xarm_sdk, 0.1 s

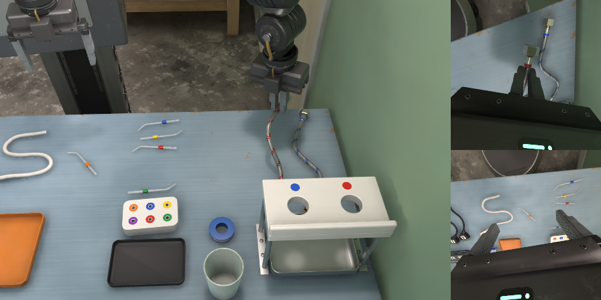R 311 58 229, 0 0 -100, 0 100 0, 110. L 390 499 100, 3 9 -100, 62 78 9, 9. Camera 1006 260 741, -62 12 -77, 18 98 0
right.set_servo_cartesian([311.5, 57.8, 228.6, -180.0, 0.0, 179.9])
right.set_gripper_position(850)
left.set_servo_cartesian([389.6, 499.0, 99.5, 175.1, -1.8, 141.4])
left.set_gripper_position(73)

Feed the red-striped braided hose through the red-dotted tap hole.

right.set_servo_cartesian([311.6, 57.4, 228.6, -180.0, 0.0, 179.9])
left.set_servo_cartesian([402.3, 500.8, 132.1, 171.8, 0.9, 134.6])
left.set_gripper_position(1)
